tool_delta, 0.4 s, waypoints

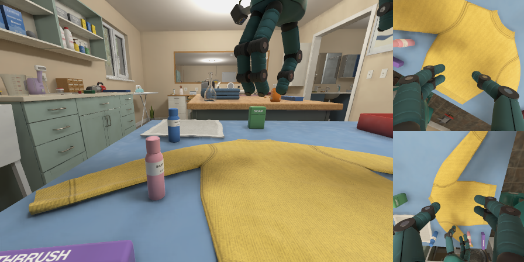R 305 -105 241, 0 100 5, 2 5 -100, 64, tips 0 -44 146, 12 37 147, -12 37 147. L 114 -7 252, -1 100 -1, 83 1 55, 50, tips 0 34 145, 12 -33 146, -12 -33 147. Base. Head -8 15. Camera 146, 0 26 97, 100 0 0

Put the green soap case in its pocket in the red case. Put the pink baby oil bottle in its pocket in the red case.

R488435523503501506488t500511499i500494499m500494499 L507473501500500480501t500500500i500499500m500500500 B500500500
